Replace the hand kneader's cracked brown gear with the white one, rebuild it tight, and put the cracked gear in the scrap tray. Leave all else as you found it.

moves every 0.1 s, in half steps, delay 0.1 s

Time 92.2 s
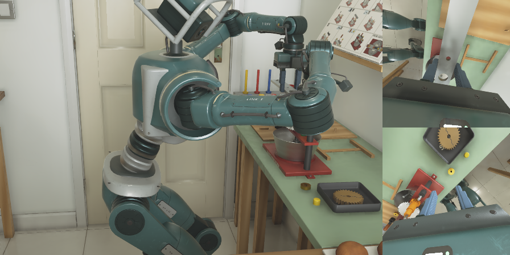C519 R588605538500600500460500408046e565569469 L588593609500600500599500513039e544543670

R496602486500434500500 L515498405
R500594496500454500500 L512498414
R500574500500474500500 L508504435
R500552500 L506510454
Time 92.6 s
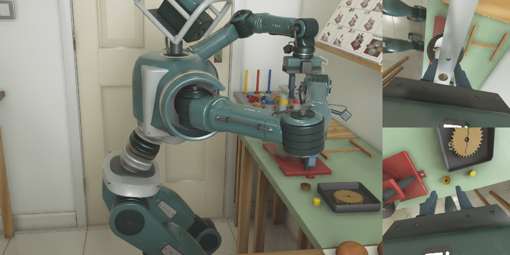C519 R587627534500600500509500400046e562578463 L591593588500600500599500513039e552542653

R500528500 L504524476
R500514500 L502536492
L502538499e504508500
L500534500
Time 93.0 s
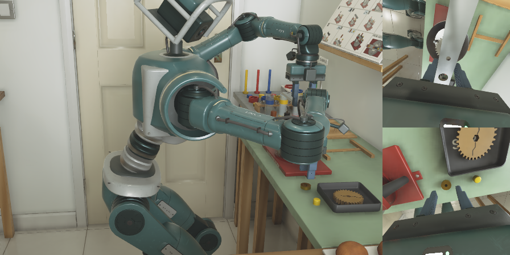C519 R587634534500600500513500401046e561581463 L592598582500600500599500513039e554544648

R500500500 L498522501
L499512503
L500504500
hold
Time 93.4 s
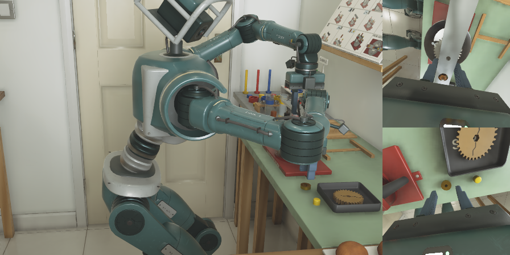C519 R587635534500600500513500401046e561582463 L592604582500600500599500513039e555545648

hold
hold
hold
L500500500
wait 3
L499502498
L499506498
L500510500
